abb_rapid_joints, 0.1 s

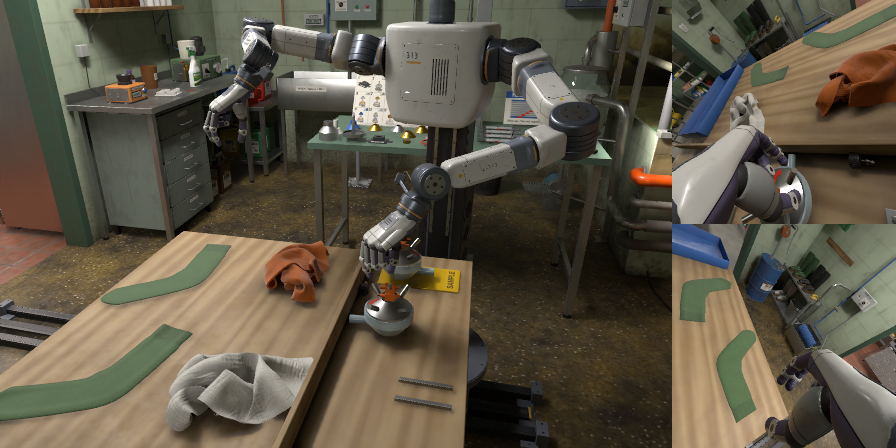R joints 123 71 -124 118 -119 77 -96, 522 -387 328, 0 -1 -100, 82 -57 0, 43, tips 15 18 125, 23 76 125, 7 76 125, -10 40 66, -22 40 59. L joints 69 35 -91 85 64 -41 18, 612 98 114, -2 0 -100, -77 63 2, 20, tips 15 -22 124, 15 -72 126, 6 -43 74, -10 -41 66, -22 -39 60. Torso joints 799. Base. Camera 1494 517 662, -78 -47 -41, -51 86 -2
T_ROB_R: MoveAbsJ [122.6,71.1,-123.5,117.7,-119.5,77.4,-95.9], vmax, fine, tool0;
T_ROB_R: g_MoveTo 42.8;
T_ROB_R: Set_thumb [15.3,17.9,124.6];
T_ROB_R: Set_index [23.5,75.9,125.5];
T_ROB_R: Set_middle [6.7,75.6,125.0];
T_ROB_R: Set_ring [-10.1,40.3,66.1];
T_ROB_R: Set_little [-21.7,39.5,59.3];
T_ROB_L: MoveAbsJ [69.1,35.5,-91.1,85.0,63.6,-40.6,18.3], vmax, fine, tool0;
T_ROB_L: g_MoveTo 20.2;
T_ROB_L: Set_thumb [14.8,-22.3,124.4];
T_ROB_L: Set_index [15.2,-71.8,125.8];
T_ROB_L: Set_middle [6.5,-43.3,74.4];
T_ROB_L: Set_ring [-10.1,-40.6,66.3];
T_ROB_L: Set_little [-21.6,-38.8,59.7];
Set_torso [798.7];
Set_base [0.0,0.0,0.0];

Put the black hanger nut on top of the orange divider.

T_ROB_R: MoveAbsJ [122.7,71.2,-123.5,117.7,-119.4,77.4,-96.0], vmax, fine, tool0;
T_ROB_R: g_MoveTo 42.6;
T_ROB_R: Set_thumb [15.3,17.7,124.6];
T_ROB_R: Set_index [23.4,75.8,125.4];
T_ROB_R: Set_middle [6.6,76.2,125.0];
T_ROB_R: Set_ring [-10.1,40.3,66.3];
T_ROB_R: Set_little [-21.5,39.3,58.8];
T_ROB_L: MoveAbsJ [61.5,33.3,-84.5,92.0,39.3,-53.3,48.8], vmax, fine, tool0;
T_ROB_L: g_MoveTo 19.8;
T_ROB_L: Set_thumb [14.6,-22.3,124.4];
T_ROB_L: Set_index [14.9,-72.0,125.8];
T_ROB_L: Set_middle [6.4,-43.5,74.0];
T_ROB_L: Set_ring [-10.2,-40.7,66.3];
T_ROB_L: Set_little [-21.2,-39.2,59.4];
Set_torso [797.7];
